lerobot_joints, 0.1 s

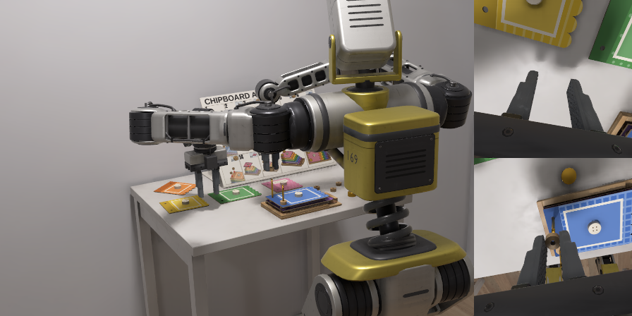R joints 106 -4 -107 81 -71 76 -108, 401 93 125, 0 0 -100, 14 -99 0, 17. L joints 89 53 -100 97 -92 79 -128, 460 262 57, 0 0 -100, 13 -99 0, 36. Torso joints 331. Base. Camera -1177 674 653, 92 -28 -29, -31 -95 -5
{"right_j1.pos": 105.5, "right_j2.pos": -4.3, "right_j3.pos": -106.6, "right_j4.pos": 80.7, "right_j5.pos": -71.0, "right_j6.pos": 75.7, "right_j7.pos": -107.7, "right_grip.pos": 15, "left_j1.pos": 89.2, "left_j2.pos": 52.8, "left_j3.pos": -99.9, "left_j4.pos": 97.4, "left_j5.pos": -91.7, "left_j6.pos": 79.5, "left_j7.pos": -127.6, "left_grip.pos": 33, "t1.pos": 331.0, "forward.pos": 0.0, "left.pos": 0.0, "turn_left.pos": 0.0}

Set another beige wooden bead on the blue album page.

{"right_j1.pos": 104.1, "right_j2.pos": -4.5, "right_j3.pos": -107.8, "right_j4.pos": 81.3, "right_j5.pos": -72.4, "right_j6.pos": 74.1, "right_j7.pos": -106.9, "right_grip.pos": 8, "left_j1.pos": 89.2, "left_j2.pos": 52.8, "left_j3.pos": -99.9, "left_j4.pos": 97.4, "left_j5.pos": -91.7, "left_j6.pos": 79.5, "left_j7.pos": -127.6, "left_grip.pos": 33, "t1.pos": 331.0, "forward.pos": 0.0, "left.pos": 0.0, "turn_left.pos": 0.0}
